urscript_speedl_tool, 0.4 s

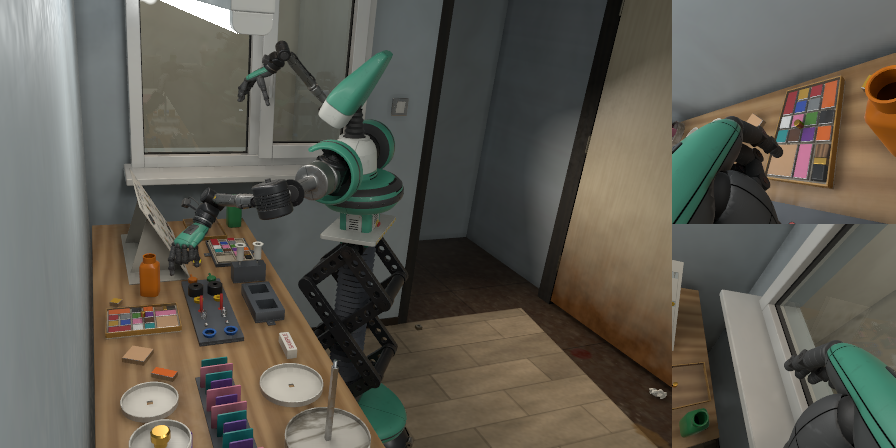R -279 411 2284, 0 100 0, -94 0 34, 96, tips 15 -12 123, 21 106 124, 4 106 125, -12 107 121, -28 104 102. L -387 807 1617, 2 100 -9, 56 7 83, 56, tips 15 2 125, 15 -95 125, 6 -44 74, -10 -40 66, -22 -39 59. Base. Camera 933, 3 36 93, 100 -9 0

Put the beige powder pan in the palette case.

speedl(in_tool([0.000, 0.000, 0.000, 0.00, 0.00, 0.00]), a=5) # right
rq_move(0) # right
set_thumb([0.000, 0.000, 0.000]) # right
set_index([0.000, 0.000, 0.000]) # right
set_middle([0.000, 0.000, 0.000]) # right
set_ring([0.000, 0.000, 0.000]) # right
set_little([0.000, 0.000, 0.000]) # right
speedl(in_tool([-0.111, -0.268, 0.031, -0.09, 0.04, -0.35]), a=5) # left
rq_move(106) # left
set_thumb([0.000, 0.000, 0.000]) # left
set_index([0.000, 0.000, 0.000]) # left
set_middle([0.000, 0.000, 0.000]) # left
set_ring([0.000, 0.000, 0.000]) # left
set_little([0.000, 0.000, 0.000]) # left
set_base([0.000, 0.000, 0.000])
